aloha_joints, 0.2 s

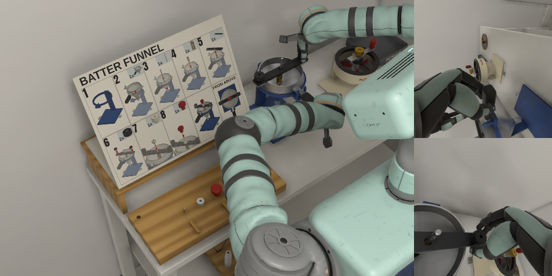R joints 81 63 -86 84 81 -82 114, 597 -345 220, 0 0 -100, 76 -65 0, 29, tips 11 18 104, 21 60 106, 6 60 105. L joints 91 -5 -93 71 41 -51 37, 444 -270 186, 71 0 -71, 0 100 0, 18, tips 13 -24 104, 17 -55 105, 4 -55 105. Torso joints 328. Base. Camera -239 542 1230, 55 -37 -75, -57 -82 -1
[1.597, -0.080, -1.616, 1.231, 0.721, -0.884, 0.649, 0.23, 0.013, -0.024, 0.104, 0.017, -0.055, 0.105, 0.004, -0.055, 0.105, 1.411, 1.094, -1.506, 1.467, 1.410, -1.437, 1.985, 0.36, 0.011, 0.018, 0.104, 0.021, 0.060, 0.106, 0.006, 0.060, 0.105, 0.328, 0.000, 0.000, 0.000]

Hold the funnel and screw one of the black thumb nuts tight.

[1.595, -0.078, -1.616, 1.233, 0.718, -0.887, 0.652, 0.05, 0.016, -0.048, 0.095, 0.016, -0.036, 0.098, 0.004, -0.046, 0.101, 1.348, 1.205, -1.461, 1.506, 1.364, -1.044, 1.353, 0.38, 0.012, 0.017, 0.104, 0.021, 0.060, 0.106, 0.006, 0.059, 0.105, 0.329, 0.000, 0.000, 0.000]
